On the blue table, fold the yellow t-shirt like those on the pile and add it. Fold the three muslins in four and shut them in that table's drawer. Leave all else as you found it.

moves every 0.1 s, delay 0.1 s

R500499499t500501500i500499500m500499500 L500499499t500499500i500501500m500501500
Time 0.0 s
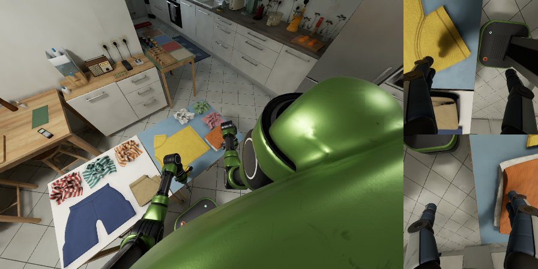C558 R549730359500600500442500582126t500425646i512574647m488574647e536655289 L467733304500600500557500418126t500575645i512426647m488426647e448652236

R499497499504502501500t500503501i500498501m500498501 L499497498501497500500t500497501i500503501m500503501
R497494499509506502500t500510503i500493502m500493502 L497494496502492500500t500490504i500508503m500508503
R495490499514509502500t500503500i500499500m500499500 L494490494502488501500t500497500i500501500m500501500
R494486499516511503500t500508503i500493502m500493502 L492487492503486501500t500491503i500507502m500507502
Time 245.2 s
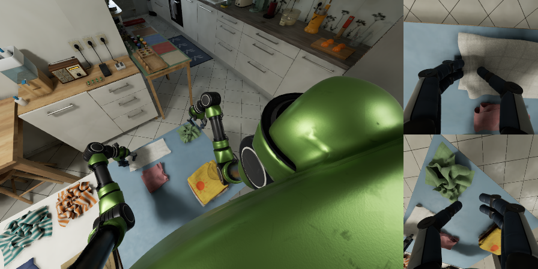C559 R495672368500600500597500478031t500475646i512524647m488523647e534658291 L389708323500600500584500554023t500520644i512480646m488480646e424650243

L503500501t500491497i500508498m500508498
L503499501t500494498i500506499m500506499
Lt500496500m500504500
L502499500t500497500i500503500m500503500
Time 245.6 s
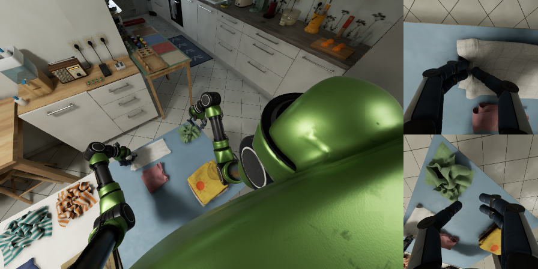C559 R495672368500600500597500478031t500475646i512524647m488523647e534658291 L390708323500600500584500554003t500509641i512489644m488489644e424650243

L502499500t500497500i500503500m500504500
L502499500t500497499i500504499m500504499
L502499500t500497499i500504499m500504499
L502499500
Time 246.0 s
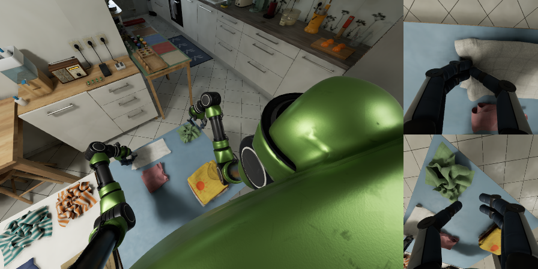C559 R495672368500600500597500478031t500475646i512524647m488523647e534658291 L390708324500600500584500554000t500506641i512493643m488493644e424650243

Lt500497500i500503500
Lm500503500
hold
Lt500496499i500504499m500504499
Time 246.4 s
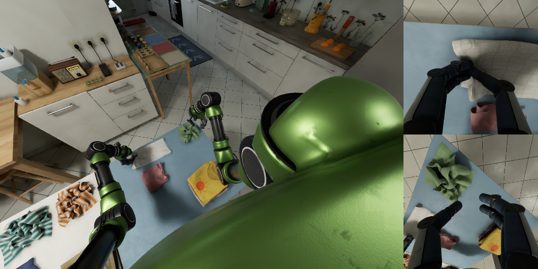C559 R495672368500600500597500478031t500475646i512524647m488523647e534658291 L391708324500600500584500554000t500505641i512494644m488494644e425650243

Lm500504499
Lt500495498i500505498
Lm500505498
hold
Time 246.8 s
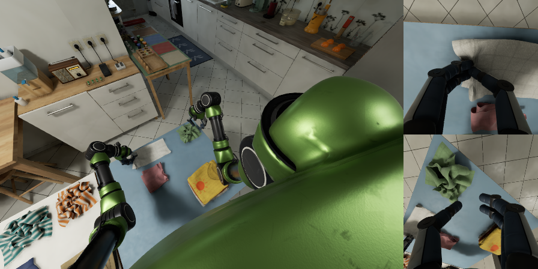C559 R495672368500600500597500478031t500475646i512524647m488523647e534658291 L391708324500600500584500554000t500505642i512494644m488494645e424650243

hold
L502495500
L503491500500499500500
L504486501500498500500
